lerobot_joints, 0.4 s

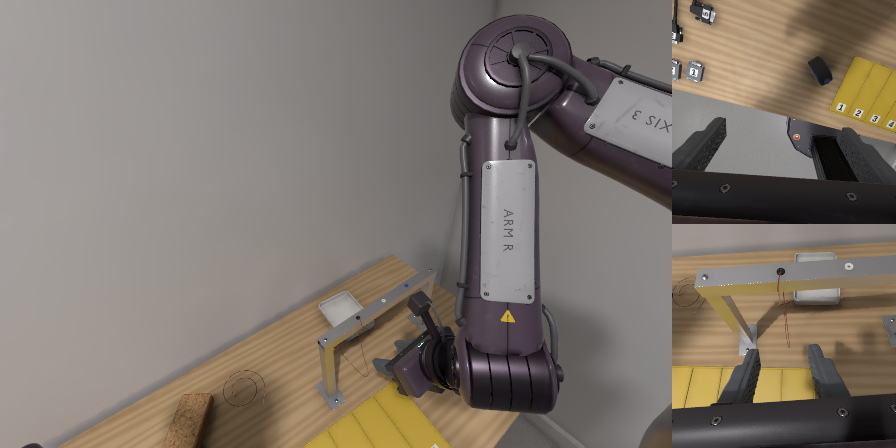R joints 114 -8 -137 129 -71 -37 -124, 408 -98 172, 68 -12 -72, -16 -99 1, 46. L joints -23 129 27 116 -71 31 138, 424 321 344, 0 0 -100, 0 -100 0, 110. Torso joints 811. Base. Camera 245 194 671, 59 -60 -55, -73 -68 -4
{"right_j1.pos": 113.6, "right_j2.pos": -8.3, "right_j3.pos": -137.3, "right_j4.pos": 128.7, "right_j5.pos": -71.3, "right_j6.pos": -37.3, "right_j7.pos": -124.3, "right_grip.pos": 42, "left_j1.pos": -22.9, "left_j2.pos": 129.1, "left_j3.pos": 27.1, "left_j4.pos": 115.8, "left_j5.pos": -71.5, "left_j6.pos": 30.9, "left_j7.pos": 138.0, "left_grip.pos": 100, "t1.pos": 811.0, "forward.pos": 0.0, "left.pos": 0.0, "turn_left.pos": 0.0}

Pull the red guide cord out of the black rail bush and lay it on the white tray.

{"right_j1.pos": 98.4, "right_j2.pos": -10.5, "right_j3.pos": -144.5, "right_j4.pos": 115.9, "right_j5.pos": -77.1, "right_j6.pos": -49.4, "right_j7.pos": -120.7, "right_grip.pos": 42, "left_j1.pos": -22.8, "left_j2.pos": 129.2, "left_j3.pos": 27.2, "left_j4.pos": 115.8, "left_j5.pos": -71.5, "left_j6.pos": 31.0, "left_j7.pos": 138.2, "left_grip.pos": 100, "t1.pos": 810.5, "forward.pos": -0.1, "left.pos": 0.1, "turn_left.pos": 0.0}
